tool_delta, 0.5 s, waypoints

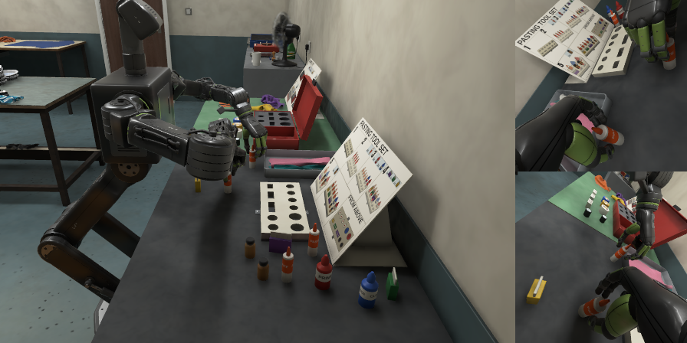R -88 554 1100, -2 100 0, 26 1 96, 37, tips 15 21 125, 24 72 125, 6 73 125, -10 40 66, -21 40 60. L -5 555 1299, 0 100 0, -72 0 70, 37, tips 15 -21 124, 24 -72 126, 6 -73 125, -10 -40 66, -22 -39 59. Base. Camera 620, 1 44 90, 100 -2 0

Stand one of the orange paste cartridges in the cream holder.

R500500500500500500492t500506500i500498500m500498500r500500500l500500500 L501499500500500500492t500495500i500505500m500503500r500500500l500500501 B500500500
